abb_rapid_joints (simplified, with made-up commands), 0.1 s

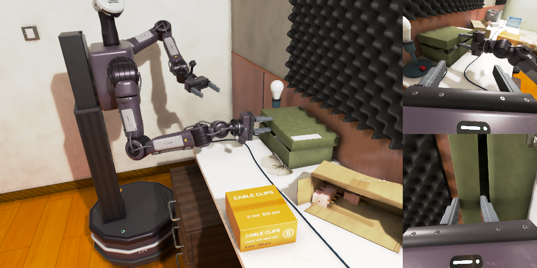R joints -2 14 36 103 -32 -14 -65, 591 -475 867, 99 -8 -6, -6 7 -100, 39. L joints 110 17 -127 116 20 -23 -79, 439 -198 946, 35 -91 -21, -93 -36 0, 90. Torso joints 585. Camera 24 -1442 1388, 25 86 -45, 95 -31 -7
T_ROB_R: MoveAbsJ [-2.3,14.0,35.5,103.3,-32.1,-13.6,-65.2], v10, fine, tool0;
T_ROB_R: g_MoveTo 39.4;
T_ROB_L: MoveAbsJ [110.5,17.3,-127.2,116.1,20.3,-22.9,-79.2], v10, fine, tool0;
T_ROB_L: g_MoveTo 90.0;
Set_torso [585.0];

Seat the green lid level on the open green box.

T_ROB_R: MoveAbsJ [-2.8,13.5,35.4,103.7,-31.8,-13.2,-65.6], v30, fine, tool0;
T_ROB_R: g_MoveTo 36.6;
